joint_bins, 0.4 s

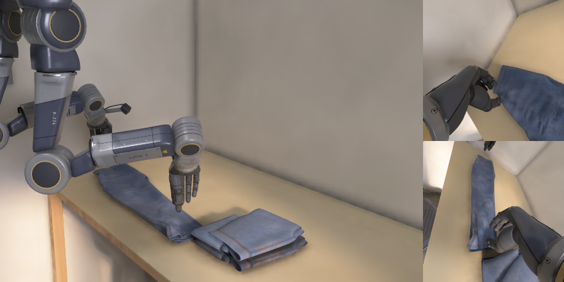R joints -5 -1 38 100 41 -99 -87, 355 -243 92, 3 5 -100, 49 87 6, 26, tips 15 26 124, 21 68 125, 4 67 125, -13 68 122, -28 70 109. L joints 38 -10 -42 108 -41 -78 57, 398 266 105, 3 5 -100, -58 -81 -6, 29, tips 15 -25 125, 21 -69 125, 4 -68 126, -13 -69 122, -28 -71 109. Torso joints 683. Base. Camera -256 -1179 533, 59 77 -24, 80 -60 1

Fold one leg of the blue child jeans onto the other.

134 156 125 102 101 99 84 69 128 128 128 128 128 128 128 128 128 128 128 128 128 128 128 127 173 119 98 148 84 180 76 128 128 128 128 128 128 128 128 128 128 128 128 128 128 128 128 128 128 128
